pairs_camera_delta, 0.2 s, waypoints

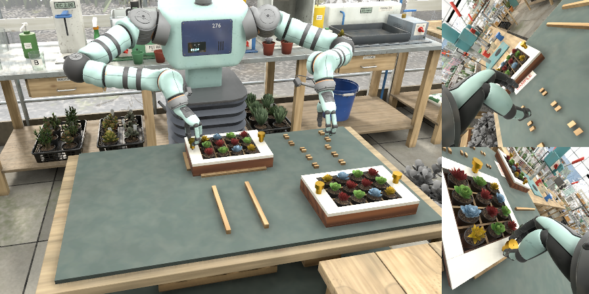R -88 -21 1276, 0 87 49, 67 36 -64, 18, tips 13 22 105, 18 52 106, 3 52 106. L 326 -60 1258, 1 87 49, -21 -48 85, 50, tips 13 -8 104, 18 -71 106, 4 -71 105. Base. Camera 699, 0 -87 -49

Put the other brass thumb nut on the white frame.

R: position x=+0 y=+2 z=+1 rotation rx=-0.1 ry=+0.0 rz=+0.0 grip=-15 thumb thumb_x=+1 thumb_y=+12 thumb_z=-3 index index_x=+0 index_y=-8 index_z=-2 middle middle_x=+1 middle_y=-4 middle_z=-1 | L: position x=+0 y=+0 z=+0 grip=-1 thumb thumb_x=+0 thumb_y=+0 thumb_z=+0 index index_x=+0 index_y=+0 index_z=+0 middle middle_x=+0 middle_y=+0 middle_z=+0 | base forward=+0 left=+0 turn_left=+0.0
